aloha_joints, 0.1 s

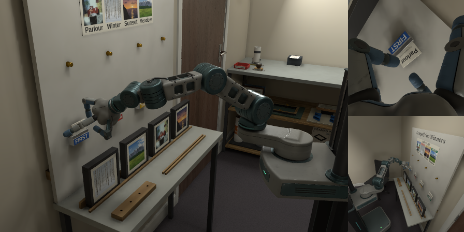R joints 22 -54 49 57 50 25 15, 845 60 313, 74 -34 -58, 53 -24 82, 33, tips 0 -30 130, 118 0 143, 0 22 127, -118 0 143. Torso joints 587. Camera 447 1151 809, 6 -92 -38, -100 -7 1
[0.378, -0.945, 0.863, 0.991, 0.867, 0.444, 0.258, 0.20, 0.000, -0.030, 0.130, 0.118, 0.000, 0.143, 0.000, 0.022, 0.127, -0.118, 0.000, 0.143, 0.587]

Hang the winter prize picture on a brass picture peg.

[0.490, -1.169, 0.883, 1.162, 0.962, 0.215, 0.424, 0.25, 0.000, -0.030, 0.128, 0.123, 0.000, 0.139, 0.000, 0.029, 0.128, -0.124, 0.000, 0.139, 0.587]
